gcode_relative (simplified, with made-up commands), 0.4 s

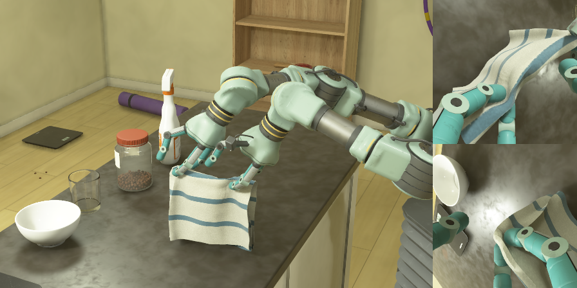R 762 -220 184, 56 -15 -82, -57 64 -51, 29, tips 0 -50 146, 9 3 146, -8 2 146. L 663 -118 185, 40 -34 -85, 61 -60 52, 42, tips 0 69 147, 8 -2 146, -9 -2 146. Camera 1129 1117 833, -30 -87 -39, -95 33 0

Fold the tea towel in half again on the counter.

T1 G91 G1 X0.0 Y0.0 Z0.0 A0.0 B0.0 C0.0 S14.2
T2 G91 G1 X0.0 Y0.0 Z0.0 A0.0 B0.0 C0.0 S26.5
